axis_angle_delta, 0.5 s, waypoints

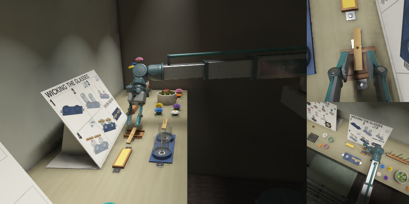R 856 203 64, 6 56 -82, 100 -10 1, 28. Base. Camera 631 950 408, 17 -93 -31, -99 -17 -4

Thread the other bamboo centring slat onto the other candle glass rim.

position: -0.1 0.0 -2.2; rotation: -0.40 -0.92 0.02 1.1
base: 0.0 0.0 0.0
